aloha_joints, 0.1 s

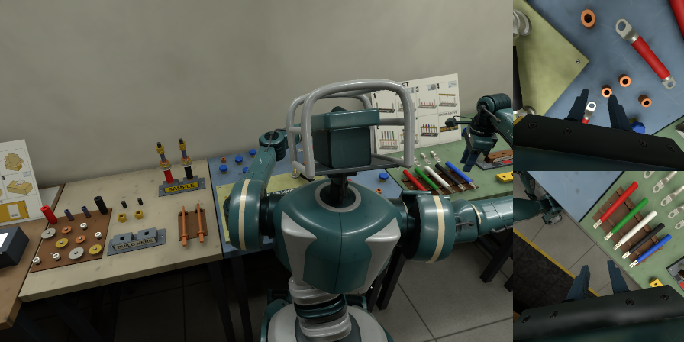R joints 144 80 -123 101 -77 108 -58, 373 -450 185, 1 0 -100, 98 -20 1, 33. L joints 91 -6 -88 49 90 -93 -76, 543 -59 54, -1 0 -100, 75 -66 -1, 36. Torso joints 267. Base. Camera -497 92 822, 78 13 -62, 12 -99 -6
[1.591, -0.110, -1.528, 0.849, 1.566, -1.621, -1.330, 0.33, 2.515, 1.395, -2.142, 1.763, -1.351, 1.890, -1.010, 0.30, 0.267, 0.000, 0.000, 0.000]

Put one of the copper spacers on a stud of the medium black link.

[1.575, -0.180, -1.534, 0.716, 1.546, -1.596, -1.392, 0.33, 2.515, 1.395, -2.142, 1.763, -1.350, 1.890, -1.010, 0.30, 0.267, 0.000, 0.000, 0.000]
